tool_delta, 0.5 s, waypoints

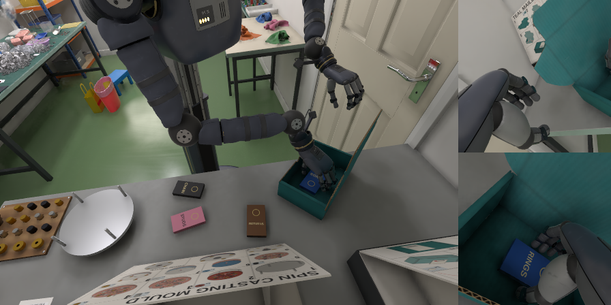R 240 612 458, 0 100 0, 76 0 -65, 66, tips 15 6 124, 21 87 126, 4 87 125, -13 88 122, -27 91 109. L 350 460 644, 21 91 -37, -45 42 78, 39, tips 15 -20 124, 21 -74 126, 5 -74 125, -12 -74 121, -27 -77 110. Base. Camera 634, -6 71 70, 100 9 0

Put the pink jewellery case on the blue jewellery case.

R500499461500500500501t500500500i500500500m500500500r500501500l500499500 L500500500500500500501t500499500i500500500m500499500r500500500l500499500 B500500500
